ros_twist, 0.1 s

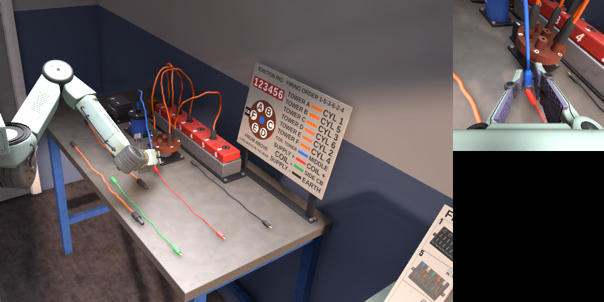R 700 136 39, 59 64 -48, 80 -53 28, 21. Base. Camera 139 -1203 909, 47 73 -50, 86 -51 7

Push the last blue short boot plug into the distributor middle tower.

twist: {linear: {x: -0.004, y: 0.002, z: 0.010}, angular: {x: 0.00, y: 0.00, z: 0.00}}
gripper: {position: 0.030}
cmd_vel: {linear: {x: 0.000, y: 0.000}, angular: {z: 0.00}}
